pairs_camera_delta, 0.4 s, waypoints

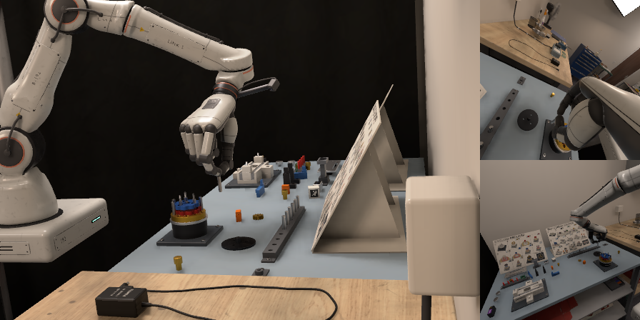R -50 37 1292, 5 99 9, -52 10 -85, 0, tips 24 55 155, 27 77 158, 9 64 90, -14 61 80, -31 59 72. Base. Camera 424, -9 -98 -19

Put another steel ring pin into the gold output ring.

position x=-41 y=+34 z=+25 rotation rx=-0.6 ry=-4.3 rz=+0.0 thumb thumb_x=+1 thumb_y=+9 thumb_z=-4 index index_x=+1 index_y=-9 index_z=-5 middle middle_x=+0 middle_y=+0 middle_z=-1 ring ring_x=+0 ring_y=+0 ring_z=+0 little little_x=+1 little_y=+0 little_z=+0 | base forward=+0 left=+0 turn_left=+0.0
